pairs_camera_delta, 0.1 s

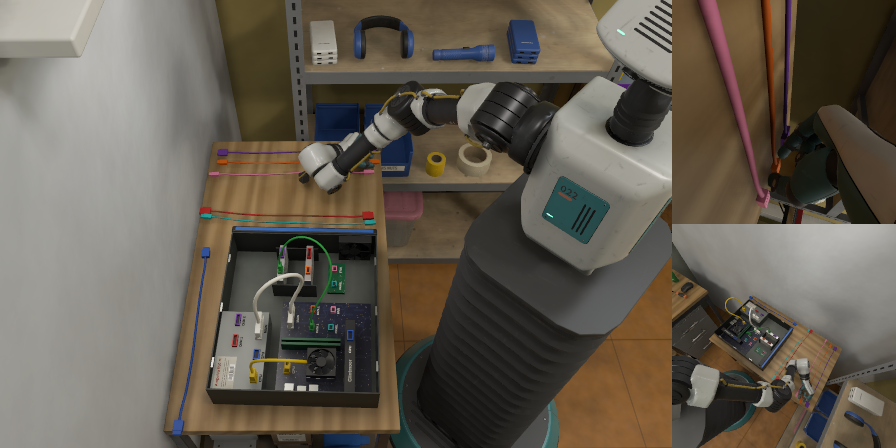R 96 -186 1632, 82 32 48, -1 -82 57, 9, tips 14 29 125, 15 64 125, 6 44 75, -10 40 66, -21 39 59. Base. Camera 1215, 0 -59 -81

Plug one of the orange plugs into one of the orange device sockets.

position x=+3 y=+1 z=+2 grip=+1 thumb thumb_x=+1 thumb_y=+0 thumb_z=+0 index index_x=+0 index_y=+1 index_z=+0 middle middle_x=+0 middle_y=+0 middle_z=+0 ring ring_x=+0 ring_y=+0 ring_z=+1 little little_x=+1 little_y=+0 little_z=+0
